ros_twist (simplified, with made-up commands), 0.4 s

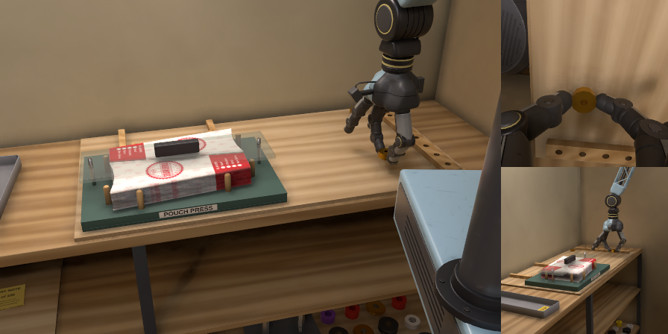R 583 157 63, 0 0 -100, 93 36 0, 26, tips 0 -27 175, 30 113 166, 0 23 177, -30 113 166. Camera -432 396 582, 87 4 -49, 4 -100 -1

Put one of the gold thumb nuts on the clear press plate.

twist: {linear: {x: 0.000, y: 0.202, z: 0.132}, angular: {x: 0.00, y: 0.01, z: 0.98}}
gripper: {position: 0.012}
thumb: {thumb_x: 0.000, thumb_y: 0.000, thumb_z: 0.000}
index: {index_x: 0.000, index_y: -0.025, index_z: 0.014}
middle: {middle_x: 0.000, middle_y: 0.000, middle_z: 0.000}
ring: {ring_x: 0.000, ring_y: -0.025, ring_z: 0.015}
